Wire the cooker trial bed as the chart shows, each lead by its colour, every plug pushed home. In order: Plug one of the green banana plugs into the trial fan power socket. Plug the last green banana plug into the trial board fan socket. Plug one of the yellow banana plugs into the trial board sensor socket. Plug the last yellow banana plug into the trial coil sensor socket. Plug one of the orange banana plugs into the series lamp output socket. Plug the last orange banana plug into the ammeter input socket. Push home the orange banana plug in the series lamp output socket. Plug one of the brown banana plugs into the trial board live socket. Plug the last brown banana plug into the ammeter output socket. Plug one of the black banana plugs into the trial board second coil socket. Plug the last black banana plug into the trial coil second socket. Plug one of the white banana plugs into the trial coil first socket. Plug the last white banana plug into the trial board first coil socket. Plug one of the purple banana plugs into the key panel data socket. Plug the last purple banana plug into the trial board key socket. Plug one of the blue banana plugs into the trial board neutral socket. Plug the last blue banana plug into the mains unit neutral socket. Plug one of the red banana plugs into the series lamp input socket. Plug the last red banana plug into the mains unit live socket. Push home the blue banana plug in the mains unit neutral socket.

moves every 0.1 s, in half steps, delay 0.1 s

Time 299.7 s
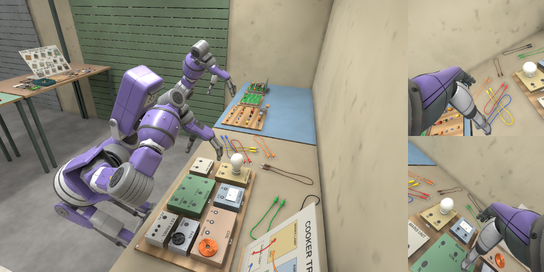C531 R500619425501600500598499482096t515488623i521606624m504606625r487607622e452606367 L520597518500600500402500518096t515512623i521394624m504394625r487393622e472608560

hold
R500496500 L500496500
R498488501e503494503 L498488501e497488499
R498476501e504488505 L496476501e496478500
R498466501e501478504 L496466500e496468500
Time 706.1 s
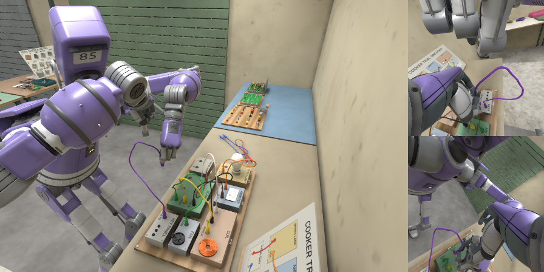C531 R457582404516598512482491598033t515514609i515581611m506544574r490540566e408565330 L466614405472596494479500598000t518464606i519447609m507456563r490458556e484573506

R497480498
hold
hold
hold
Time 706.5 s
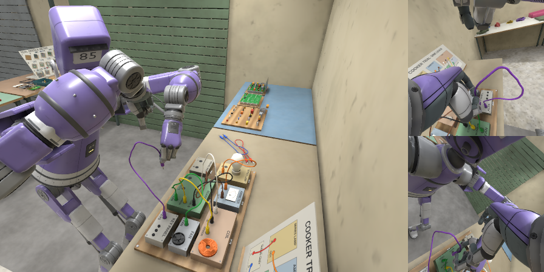C531 R456578404516598512482491598033t515514609i515581611m506544574r490540566e408565331 L466614405472596494479500598000t518464606i519447609m507456563r490458556e484574506

Rt501504497i501494497
Rt502510497i502489497
Rt502511498i502489498
Rt501506499i501494499
Rt500501500i500496500
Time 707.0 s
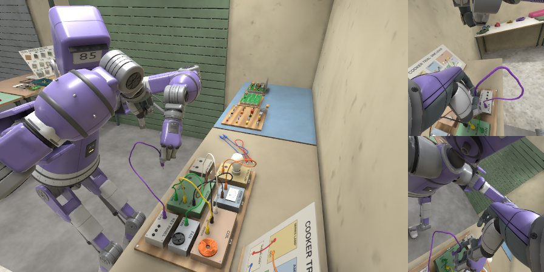C531 R456578404516598512482491598018t517523607i517570608m506544574r490540566e408565331 L466614405472596494479500598000t518464606i519447609m507456563r490458556e484574506

Ri500498500
hold
Rt500503500
Rt500502499i500497499m500500499r500500499
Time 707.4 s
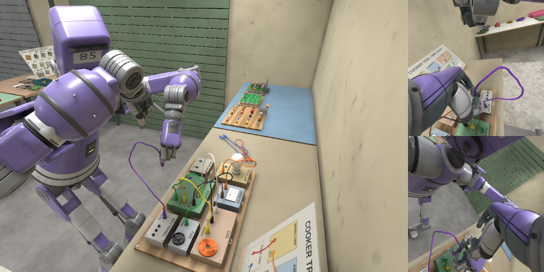C531 R456579404516598512482491598017t517523607i517567608m506544574r490540566e408565331 L466614405472596494479500598000t518464606i519447609m507456563r490458556e484574506

Ri500499500m499500500r500500499
R498488499t500502499i500498499m500500499
R497466495i500501500m500500501r500500501
R500456484503506500500r500500501 L507508508
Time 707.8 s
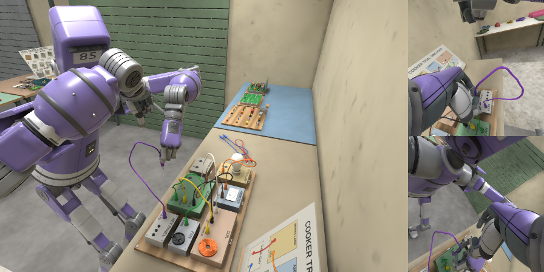C531 R456575403516598512482491598013t517527606i517566607m506544574r490540566e408563331 L466614405472596494479500598000t518464606i519447609m507456563r490458556e484574506

R509464472504516501500 L514522521500496500500
R523480457506524499500 L523538536499492502500
R537496447507530498500e471508485 L528548548499488502500
R547512438508532499500e470514484 L533558554499484502500
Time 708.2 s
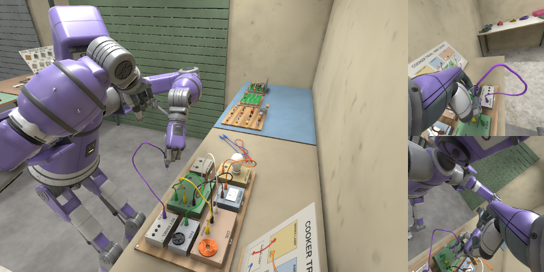C531 R459570396518597513495487599013t517527606i517567607m506544575r490540566e405563330 L469620411472596492475501597000t518464606i519447609m507456563r490458556e483577511

R555522431508532499500e474520485 L535566558499482504500
R557530431507532501500 L533568554499478504500
R560538430507532501500 L530570549499476504500
R560542433507530498500 L523562536499478504500
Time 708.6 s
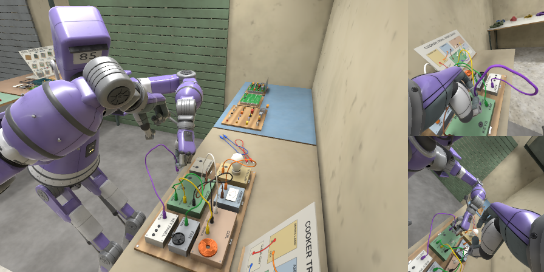C531 R473576380521597515522480595013t517527606i517567607m506544575r490540566e400568326 L478636424471595486459500591000t518464606i519447609m507456563r490458556e477586527

R562546432507528498500 L515556522499480504500e487520520
R558546433506528499500 L509552512500486503500e494516508
R557546438506528499500 L502550504e499518502
R551542446506524499500 L500546500
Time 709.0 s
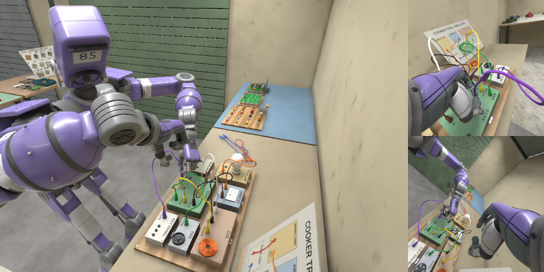C531 R484585367525596515539476589013t517527606i517567607m506544575r490540566e399572325 L480646427470594483450500586000t518464606i519447609m507456563r490458556e476589530

R544538453504522498500 L500540500
R535530462504520498500e502510497 L500528500
R528524471503516500500e501504498
R519516479503510500500e500502500 L500502500
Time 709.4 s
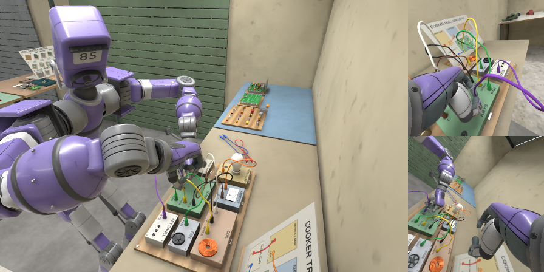C531 R494593357528595515553472580013t517527606i517567607m506544575r490540566e401576325 L480654427470594483450500586000t518464606i519447609m507456563r490458556e476593529

hold
hold
hold
hold
hold
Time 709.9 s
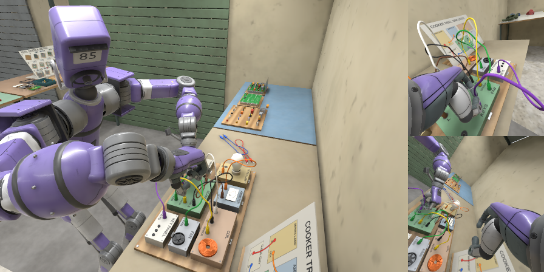C531 R495594356528595515555472579013t517527606i517567607m506544575r490540566e401576325 L480654427470594483450500586000t518464606i519447609m507456563r490458556e476593529

L503502500495500496500
L503502500491500493500
L502504501
L500504500
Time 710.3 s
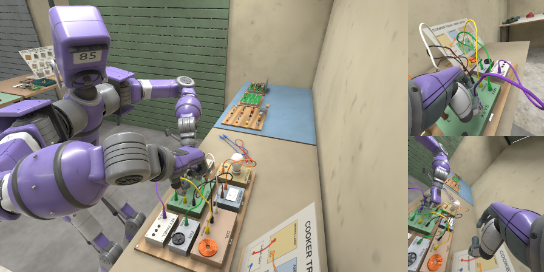C531 R495594356528595515555472579013t517527606i517567607m506544575r490540566e401576325 L480654427473594479450505586000t518464606i519447609m507456563r490458556e475595531

L500506500
L500506500
L502506501
L500506500
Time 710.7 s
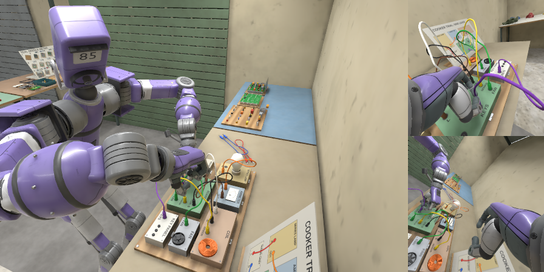C531 R495594356528595515555472579013t517527606i517567607m506544575r490540566e401576325 L480655427473594479450505586000t518464606i519447609m507456563r490458556e475595531

L500504500
hold
L500500500
hold
L500502500
L500508500
